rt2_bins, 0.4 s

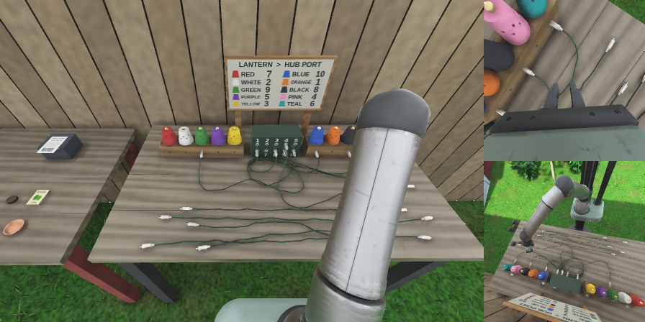R 595 -364 116, 22 -28 -94, -79 -62 0, 22. Base. Head 0 46. Camera 13 150 704, 70 0 -72, 0 -100 0

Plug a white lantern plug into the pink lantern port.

0 107 55 116 123 125 73 205 128 128 128 128 128
